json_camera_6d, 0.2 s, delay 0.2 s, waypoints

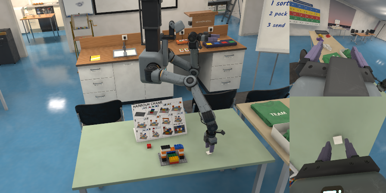R 469 376 1719, 6 86 50, 30 46 -84, 44. L 601 -486 1968, 90 15 -40, -42 45 -79, 94. Base. Camera 2014, -6 -87 -50
{"right": {"position": [0.469, 0.376, 1.719], "rotation": [0.952, -0.202, 0.229, 0.298, 0.461, -0.836], "gripper": 0.044}, "left": {"position": [0.601, -0.486, 1.968], "rotation": [-0.064, -0.881, -0.468, -0.425, 0.449, -0.786], "gripper": 0.094}, "base": [0.000, 0.000, 0.000]}

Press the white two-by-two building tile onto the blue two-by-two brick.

{"right": {"position": [0.468, 0.381, 1.721], "rotation": [0.954, -0.200, 0.222, 0.291, 0.462, -0.837], "gripper": 0.044}, "left": {"position": [0.601, -0.486, 1.968], "rotation": [-0.064, -0.881, -0.469, -0.425, 0.449, -0.786], "gripper": 0.094}, "base": [0.000, 0.000, 0.000]}
